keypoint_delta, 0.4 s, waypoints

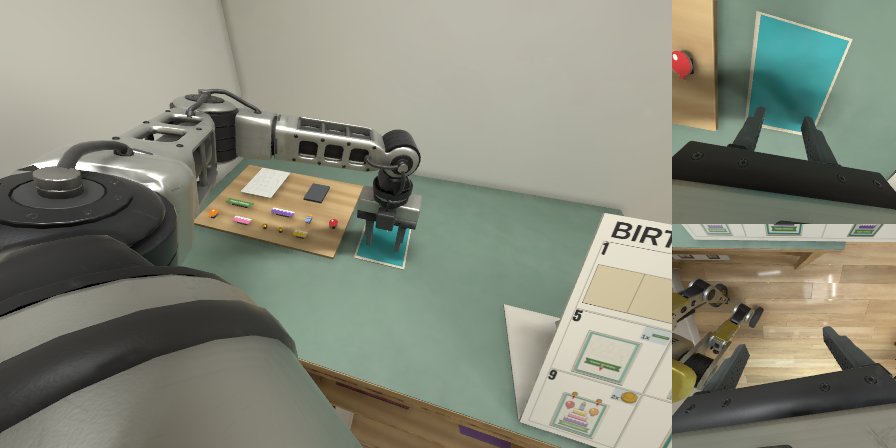R 388 286 -104, 0 100 0, 100 0 -7, 100. L 100 440 406, 0 100 0, 95 0 -30, 50. Base. Head 49 44. Camera 1324, 0 69 72, 100 0 0

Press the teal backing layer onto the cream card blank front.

R500500500500499501500500502 L510505533469501511534501492 B500500500 E500500
